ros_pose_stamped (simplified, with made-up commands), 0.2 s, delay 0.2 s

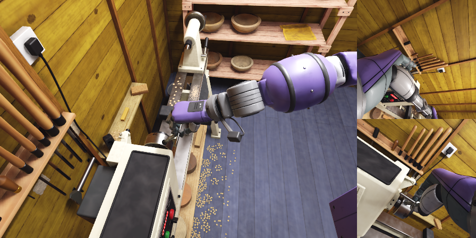R 536 -371 1160, 31 -2 -95, 95 -5 31, 4, tips 15 35 124, 18 53 126, 3 54 125, -13 53 123. L 460 89 1339, 20 -98 9, -93 -15 34, 96, tips 15 12 123, 21 -106 124, 4 -106 125, -13 -107 122. Camera 452 -38 1672, 14 -59 -79, -99 -15 -6
right_pose: {position: {x: 0.5359, y: -0.3706, z: 1.1599}, orientation: {x: 0.718, y: 0.679, z: 0.104, w: 0.115}}
right_gripper: {position: 0.0035}
right_thumb: {thumb_x: 0.0147, thumb_y: 0.0351, thumb_z: 0.1239}
right_index: {index_x: 0.0182, index_y: 0.0533, index_z: 0.1257}
right_middle: {middle_x: 0.0032, middle_y: 0.0539, middle_z: 0.1248}
right_ring: {ring_x: -0.0129, ring_y: 0.0532, ring_z: 0.1228}
left_pose: {position: {x: 0.4599, y: 0.0887, z: 1.3395}, orientation: {x: 0.588, y: -0.328, z: 0.481, w: 0.562}}
left_gripper: {position: 0.0960}
left_thumb: {thumb_x: 0.0150, thumb_y: 0.0120, thumb_z: 0.1231}
left_index: {index_x: 0.0211, index_y: -0.1056, index_z: 0.1242}
left_middle: {middle_x: 0.0040, middle_y: -0.1062, middle_z: 0.1253}
left_ring: {ring_x: -0.0126, ring_y: -0.1069, ring_z: 0.1215}

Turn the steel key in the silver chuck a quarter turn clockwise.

right_pose: {position: {x: 0.5354, y: -0.3719, z: 1.1599}, orientation: {x: 0.810, y: 0.561, z: 0.161, w: 0.056}}
right_gripper: {position: 0.0000}
right_thumb: {thumb_x: 0.0175, thumb_y: 0.0617, thumb_z: 0.1127}
right_index: {index_x: 0.0194, index_y: 0.0362, index_z: 0.1179}
right_middle: {middle_x: 0.0042, middle_y: 0.0459, middle_z: 0.1208}
right_ring: {ring_x: -0.0120, ring_y: 0.0460, ring_z: 0.1201}
left_pose: {position: {x: 0.4595, y: 0.0886, z: 1.3396}, orientation: {x: 0.588, y: -0.328, z: 0.481, w: 0.562}}
